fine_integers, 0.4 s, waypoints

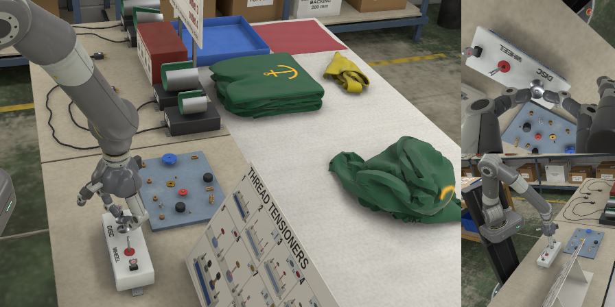R 379 192 946, 0 0 -100, -76 65 0, 19, tips 0 -24 158, 30 113 165, 0 18 160, -30 115 165. Base. Camera 604 -798 1872, 2 81 -59, 100 1 5
37890,19179,94625,13231,-28484,-68,1867,0,-2368,15788,3034,11333,16548,0,1829,16011,-3034,11485,16537,0,0,0

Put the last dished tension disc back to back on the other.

37896,19190,94313,13229,-28485,-69,398,0,-2050,15602,3034,11343,16538,0,1160,15645,-3034,11805,16268,8,-1,0
